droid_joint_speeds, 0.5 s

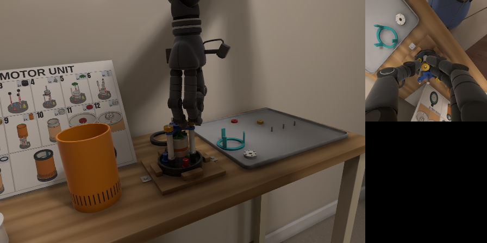R joints 93 27 -115 128 -70 -12 76, 518 -71 139, -1 -1 -100, -37 93 0, 16, tips 0 -23 176, 15 9 174, -15 22 178. Torso joints 897. Base. Camera 163 308 307, 68 -66 -32, -71 -70 -7

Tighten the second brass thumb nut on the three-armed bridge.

[0.07, -0.01, -0.09, 0.00, 0.09, 0.02, -1.77, 0.87, 0.000, 0.005, -0.001, 0.000, 0.008, 0.001, 0.000, 0.001, 0.002, -0.001, 0.000, 0.000, 0.000]
